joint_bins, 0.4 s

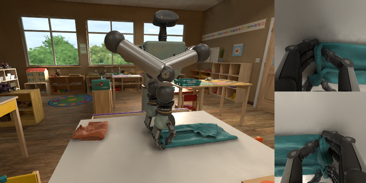R joints 101 25 -126 92 -57 9 -114, 553 -159 796, 0 2 -100, 1 -100 -2, 6, tips 0 -9 140, 23 13 144, 0 15 145, -23 13 144. L joints 91 -20 -111 73 -72 7 93, 428 -164 796, 0 4 -100, 0 100 4, 6, tips 0 9 140, 23 -12 144, 0 -14 145, -23 -13 144. Torso joints 692. Base. Camera 1063 -376 1167, -96 17 -23, 18 98 0

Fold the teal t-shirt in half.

127 125 129 127 127 128 130 0 128 130 127 128 126 128 128 126 128 128 125 128 128 133 128 134 128 126 129 0 128 127 128 128 130 128 128 130 128 128 129 128 128 128 128 128
